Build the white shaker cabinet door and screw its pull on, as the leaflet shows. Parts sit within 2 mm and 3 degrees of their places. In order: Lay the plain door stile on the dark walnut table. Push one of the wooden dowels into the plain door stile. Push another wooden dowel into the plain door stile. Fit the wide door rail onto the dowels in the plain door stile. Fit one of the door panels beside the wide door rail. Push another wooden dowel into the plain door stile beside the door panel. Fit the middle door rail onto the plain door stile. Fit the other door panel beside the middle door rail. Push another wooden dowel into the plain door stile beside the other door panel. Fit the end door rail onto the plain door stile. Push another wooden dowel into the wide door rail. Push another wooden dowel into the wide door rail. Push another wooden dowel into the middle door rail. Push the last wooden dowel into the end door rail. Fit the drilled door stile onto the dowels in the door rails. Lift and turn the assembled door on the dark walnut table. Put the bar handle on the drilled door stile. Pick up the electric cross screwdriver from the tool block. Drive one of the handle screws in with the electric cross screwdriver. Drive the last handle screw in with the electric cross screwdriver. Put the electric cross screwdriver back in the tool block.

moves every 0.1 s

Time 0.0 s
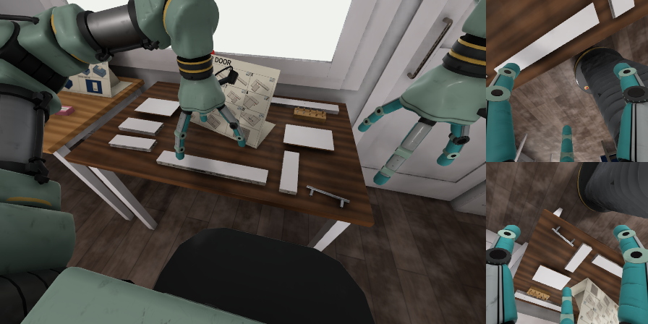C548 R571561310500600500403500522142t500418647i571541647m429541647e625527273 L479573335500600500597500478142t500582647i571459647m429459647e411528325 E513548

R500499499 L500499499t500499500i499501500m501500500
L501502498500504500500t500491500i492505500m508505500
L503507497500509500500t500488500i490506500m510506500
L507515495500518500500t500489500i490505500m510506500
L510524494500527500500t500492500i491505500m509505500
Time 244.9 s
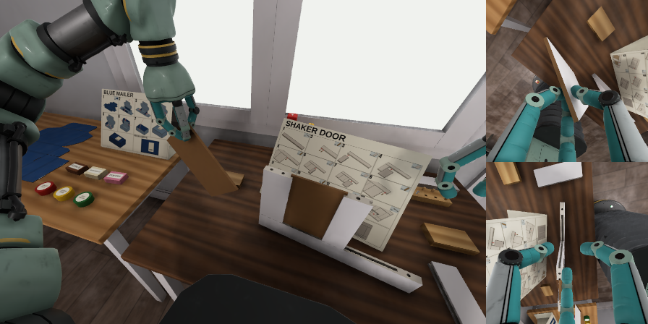C538 R588553295500600500416500446045t500469646i527516646m474515646e630512242 L466553341504600504550495586001t500514646i505498645m495498644e402524318 E516538

L490500470
L495499484498496502500
hold
hold
L500499499
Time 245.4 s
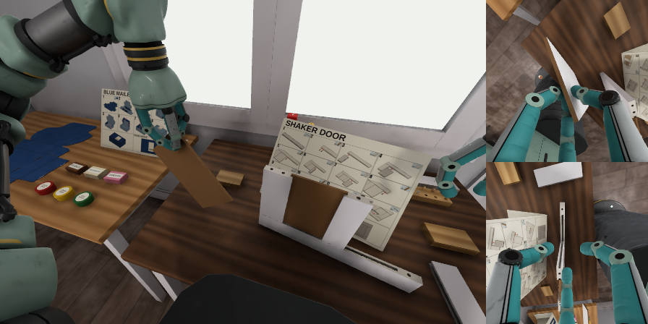C538 R588553295500600500416500446045t500469646i527516646m474515646e630512242 L462553331500600501542499591001t500514646i505498645m495498644e400522316 E516538

hold
hold
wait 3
B499498500
B497492500
B495482500
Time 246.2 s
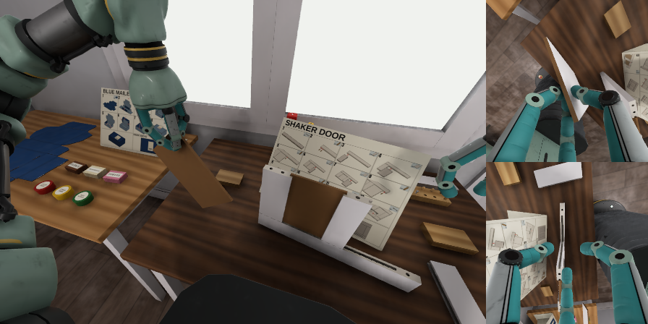C538 R588552295500600500416500446045t500469646i527516646m474515646e631512241 L463553331501600500542499591001t500514646i505498645m495498644e401522315 E516538

L503497497 B492472500
B488463500
L505497497 B485455499
B483447499
B482441500
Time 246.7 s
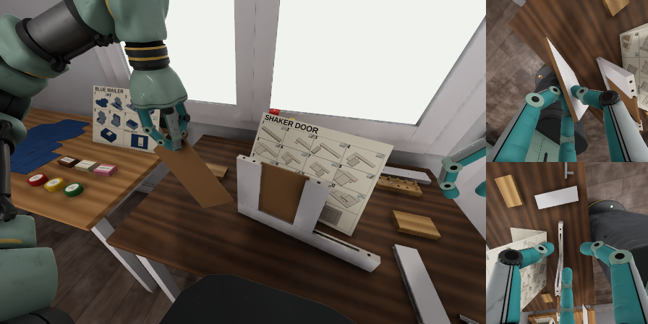C538 R588552295500600500416500446045t500469646i527516646m474515646e628512243 L463553331500600501542499591001t500514646i505498645m495498644e398522318 E516538

R500499499 B480436500
B479433500
B478431500
B478430500
B478430499
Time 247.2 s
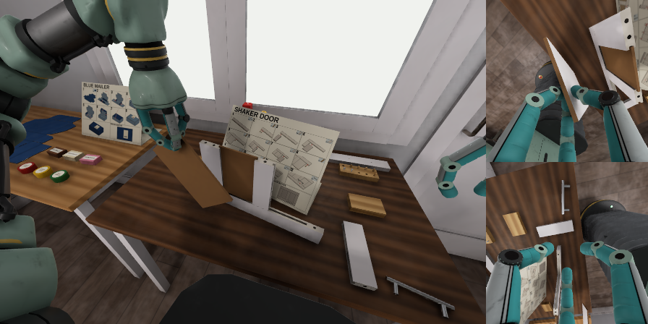C538 R588553295500600500416500446045t500469646i527516646m474515646e627512244 L462553332500600501542499591001t500514646i505498645m495498644e397522318 E516538

B479432499
B480435500
B482440500
B483446500
B485454500
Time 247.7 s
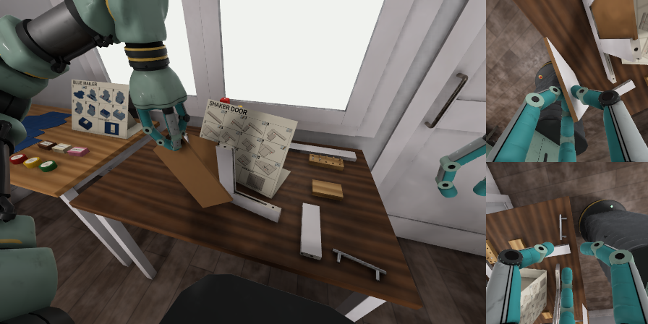C538 R588553296500600500416500446045t500469646i527516646m474515646e627512243 L462553332500600501542499591001t500514646i505498645m495498644e397522318 E516538

B488462500
B491471500
B494480500
B497490500
hold
